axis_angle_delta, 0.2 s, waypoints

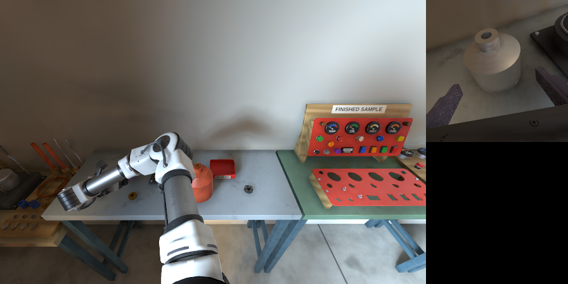R 814 279 895, 81 -31 -50, -36 -93 1, 110. Base. Camera 254 -17 1470, 76 -15 -63, -20 -98 0

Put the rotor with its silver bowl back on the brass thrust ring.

position: 0.4 -0.2 -0.2; rotation: 0.48 -0.30 0.83 0.1
base: 0.0 0.0 0.0
